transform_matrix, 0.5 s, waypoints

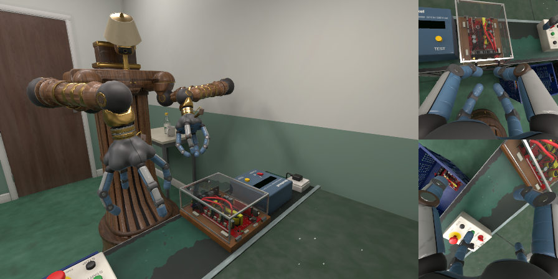R 891 -342 189, 7 10 -99, 100 0 7, 195, tips 0 -118 175, 85 0 179, 0 122 172, -70 0 179. L 729 -16 210, 54 -24 -81, 49 -68 54, 42, tips 0 31 179, 31 0 178, 0 -31 178, -30 0 178. Camera 1422 -555 500, -72 65 -26, 67 74 -2
right matrix: -0.005 0.997 0.072 0.891 0.995 -0.002 0.103 -0.342 0.103 0.072 -0.992 0.189; gripper: 0.195; thumb: 0.000 -0.118 0.175; index: 0.085 0.000 0.179; middle: 0.000 0.122 0.172; ring: -0.070 0.000 0.179
left matrix: 0.681 0.493 0.541 0.729 0.688 -0.685 -0.241 -0.016 0.252 0.536 -0.806 0.210; gripper: 0.042; thumb: 0.000 0.031 0.179; index: 0.031 0.000 0.178; middle: 0.000 -0.031 0.178; ring: -0.030 0.000 0.178

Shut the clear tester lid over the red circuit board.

done
